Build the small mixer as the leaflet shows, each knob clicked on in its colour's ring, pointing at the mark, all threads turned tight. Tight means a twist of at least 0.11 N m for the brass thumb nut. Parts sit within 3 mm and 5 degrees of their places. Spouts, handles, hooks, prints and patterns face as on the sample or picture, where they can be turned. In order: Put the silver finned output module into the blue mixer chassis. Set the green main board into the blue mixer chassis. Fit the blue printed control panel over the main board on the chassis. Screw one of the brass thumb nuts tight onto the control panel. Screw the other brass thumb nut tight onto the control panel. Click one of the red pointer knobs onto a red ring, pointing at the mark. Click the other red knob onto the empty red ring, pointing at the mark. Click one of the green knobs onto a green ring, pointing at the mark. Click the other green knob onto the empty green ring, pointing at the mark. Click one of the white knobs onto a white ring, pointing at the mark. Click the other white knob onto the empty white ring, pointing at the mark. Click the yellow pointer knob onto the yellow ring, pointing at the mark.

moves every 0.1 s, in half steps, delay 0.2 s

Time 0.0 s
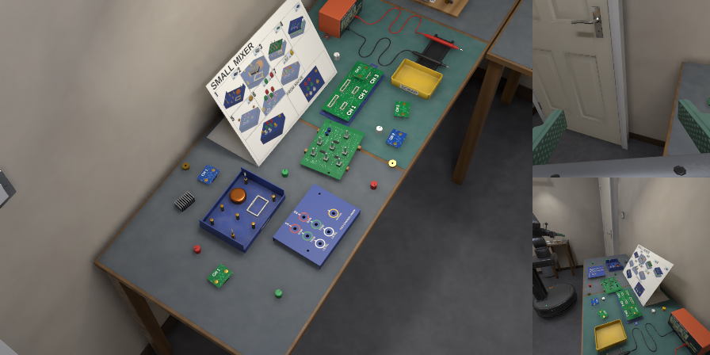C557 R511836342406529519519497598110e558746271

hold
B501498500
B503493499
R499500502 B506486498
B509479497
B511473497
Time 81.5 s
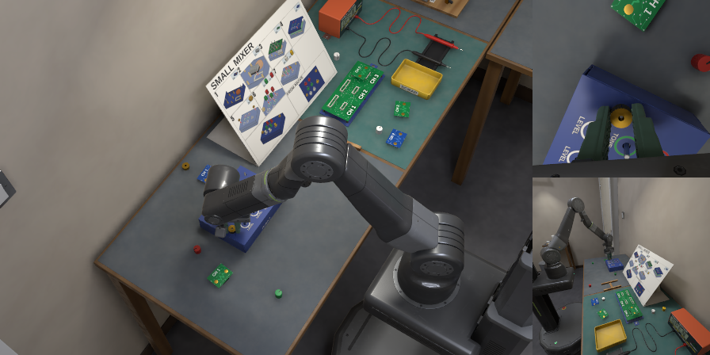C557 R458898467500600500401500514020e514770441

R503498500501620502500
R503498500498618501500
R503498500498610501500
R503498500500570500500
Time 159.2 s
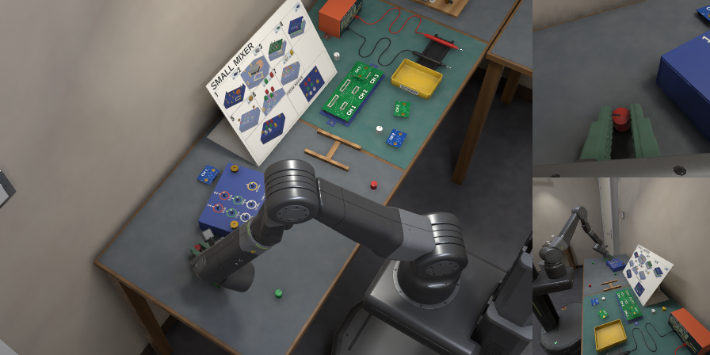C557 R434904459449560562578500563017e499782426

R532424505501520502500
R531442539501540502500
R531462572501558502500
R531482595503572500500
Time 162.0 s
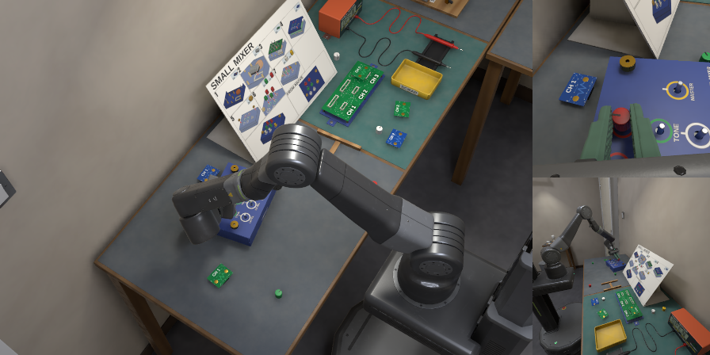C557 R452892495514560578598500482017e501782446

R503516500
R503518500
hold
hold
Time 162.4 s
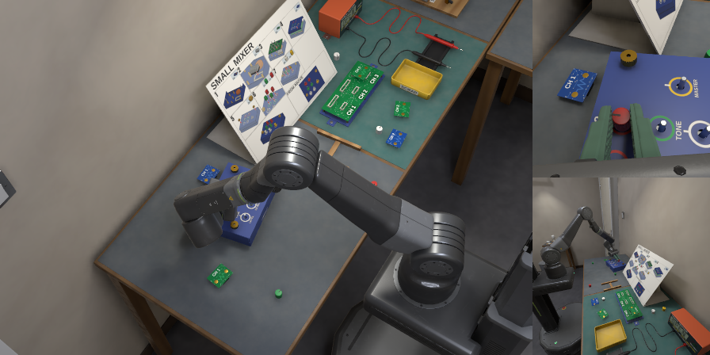C557 R452895495513559579599501483017e500783446

R503508500
R503500500
hold
R503498500
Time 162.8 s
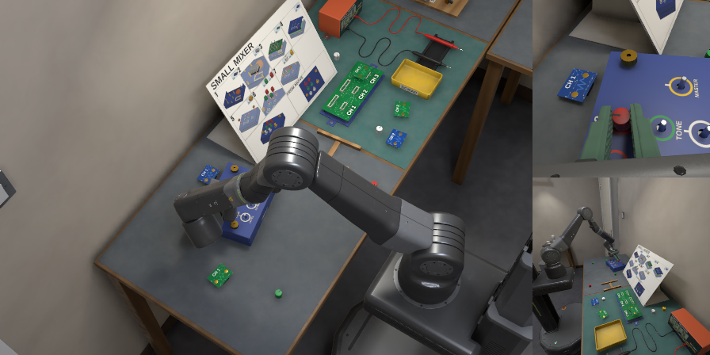C557 R452895495513560579599500483017e499784446

hold
hold
R502498499498500501510
R502498499498500501509
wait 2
R503492500
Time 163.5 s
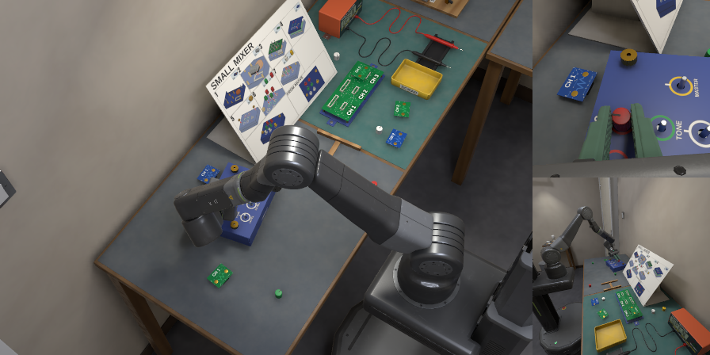C557 R452895495513560579599500483018e500783446

R503480500
R506462501
R514446502500502500500
R532446502500508500510
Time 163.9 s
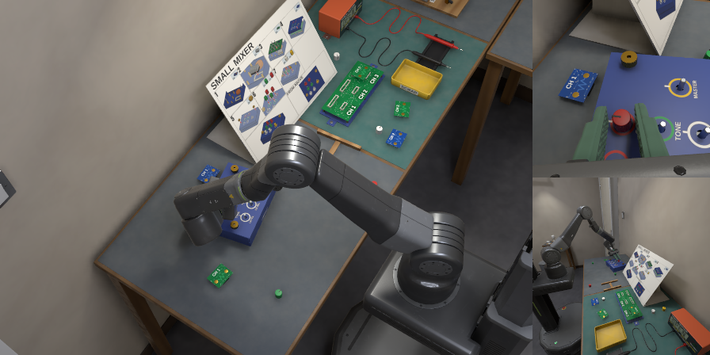C557 R452893495513561578599501483026e501782446

R558464506497514500500
R583484509494518499500
R603496511494524499500
R610500510496528501500
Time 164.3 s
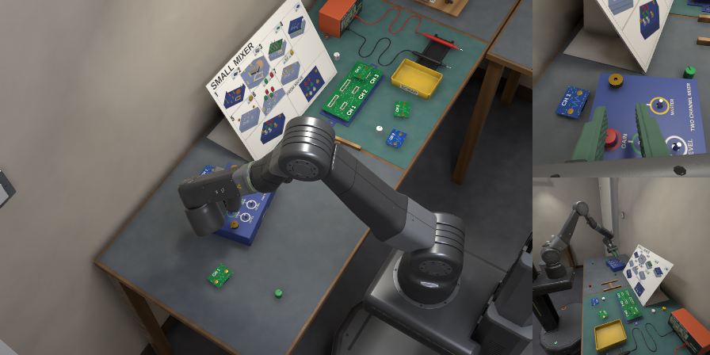C557 R459883495517561577598500478036e509774446

R611502509496530501500
R613504508497532500500
R613504508497532500500
R611504509497534500500
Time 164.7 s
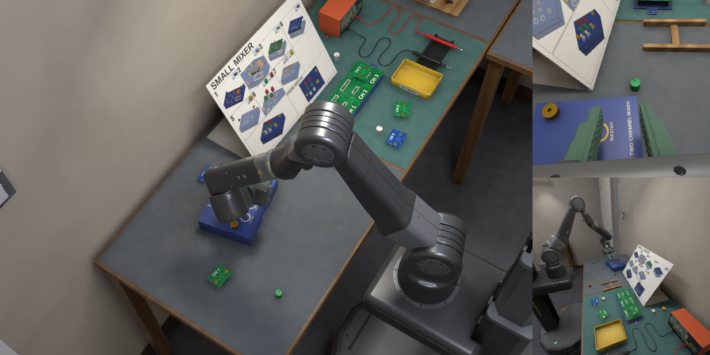C557 R482883498531564570591500460036e517768450

R610502508497536500500
R612502506497538500500
R613502505498540501500
R612504506500542500500
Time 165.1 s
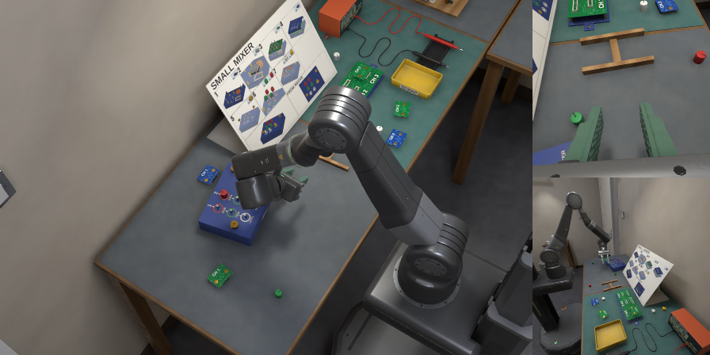C557 R506884499548566558578499438036e525765455

R611506505500544500500
R606516506502542499500
R602532507502538499500
R586548506502530499500
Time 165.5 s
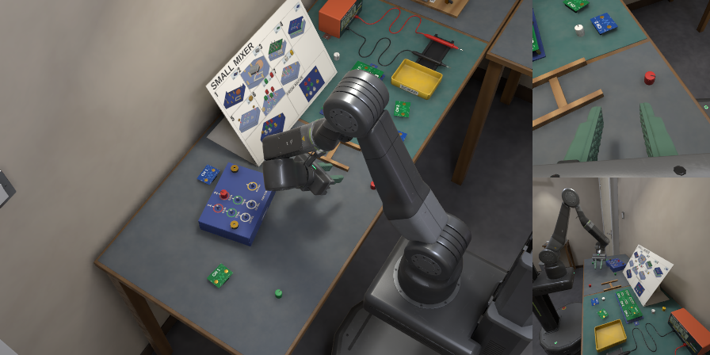C557 R531885501563566540555499416036e533762463

R565560508501518502500
R542556508501510502500
R524540504
R511522501
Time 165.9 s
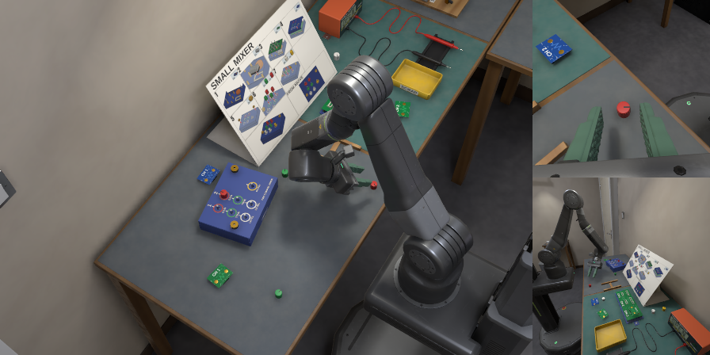C557 R549895503571566526535500406036e534767476

R504508499
hold
hold
hold
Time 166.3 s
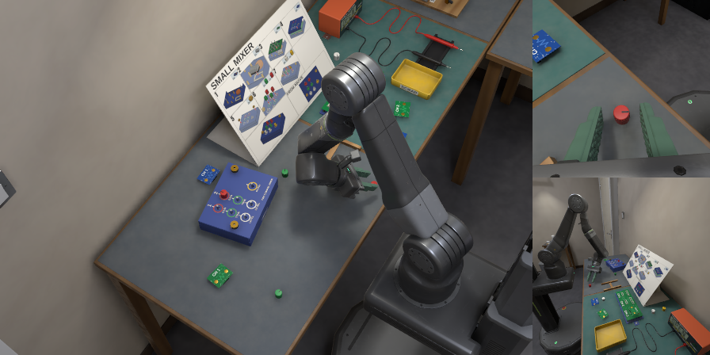C557 R553902504571566525533500406036e532772481

hold
R500500497
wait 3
R506504501500506500500
R510510503500512500500
R512518506500512500500
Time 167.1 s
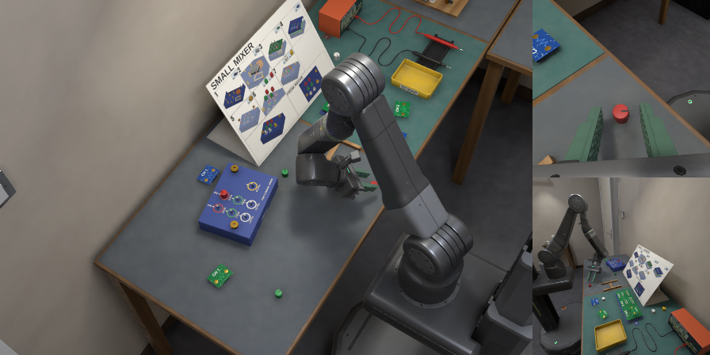C557 R553902503571566524533500405036e532772481

R514524504500508500492
R512522503500504500500
R508518501
hold
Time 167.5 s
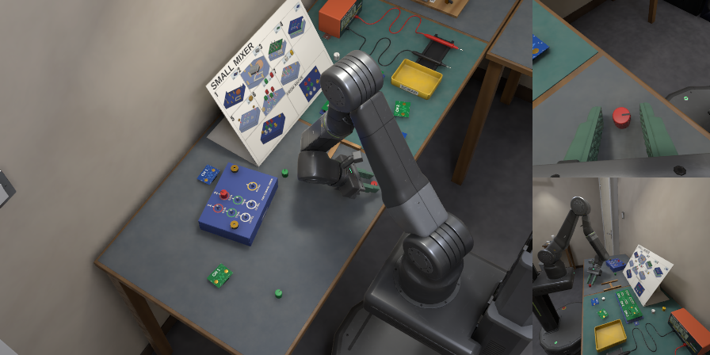C557 R555906504573566519525499403035e532775486

R503502498
hold
R502498499500500500472
hold
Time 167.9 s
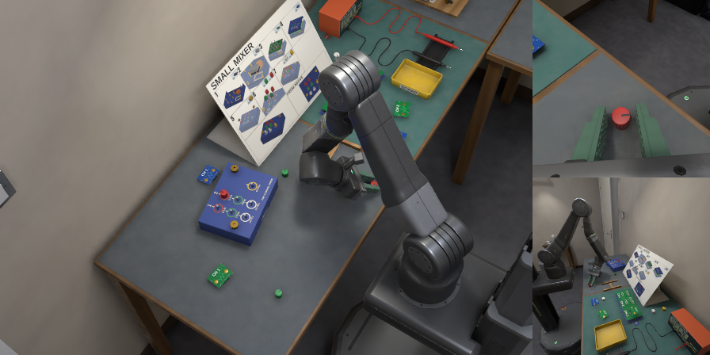C557 R556908505573566519525499403028e531777489

hold
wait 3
R495488497
R489472496
R479448493502500499500
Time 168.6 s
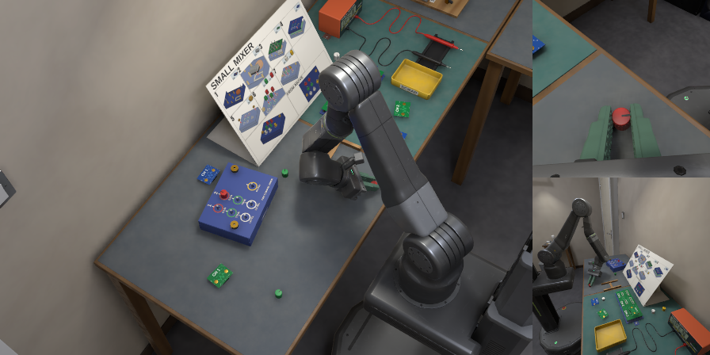C557 R556908505573566519525499403017e531777489

R470428491502496499500
R457422491501486504500
R449428494499474508500
R450450498499464511500
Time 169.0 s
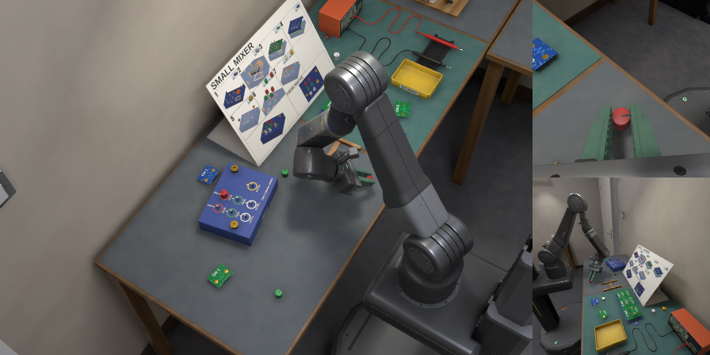C557 R551897504573565520526500404017e534770480

R456474502499458511500
R454488503500448513500
R447494504500438516500
R434496503498426517500
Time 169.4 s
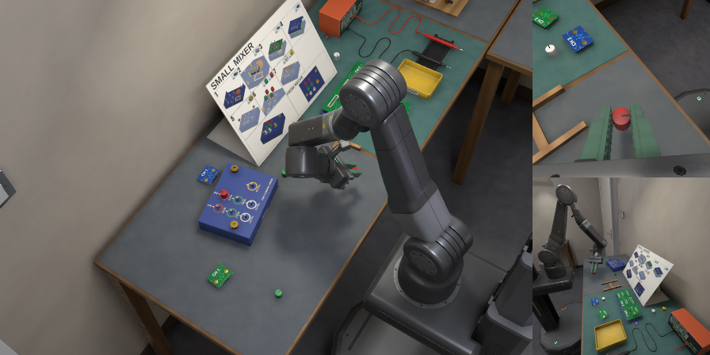C557 R540886503561571536550502413017e541760465

R426498502495416517500
R422500501495412517500
R419500497497412515500
R414498494497412512500
